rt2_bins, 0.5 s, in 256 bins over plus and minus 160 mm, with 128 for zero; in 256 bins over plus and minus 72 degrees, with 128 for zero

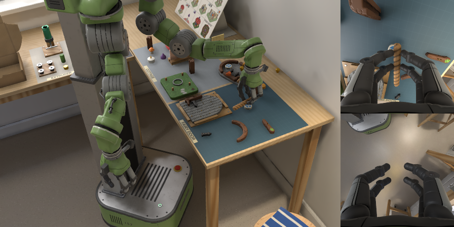R 208 -478 888, 0 0 -100, 97 -24 0, 29, tips 18 -22 146, 18 23 147, -18 23 146, -18 -23 146. L 500 149 821, 0 0 -100, 83 -56 0, 12, tips 18 14 146, 18 -14 146, -18 -14 146, -18 14 146. Base. Camera 726 -1140 1915, -32 67 -67, 93 37 -7

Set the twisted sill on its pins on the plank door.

0 128 128 128 128 128 128 195 128 128 128 128 128 128 128 128 128 128 128 128 43 78 133 128 127 45 254 128 128 128 128 128 128 128 128 128 128 128 128 128 128 128
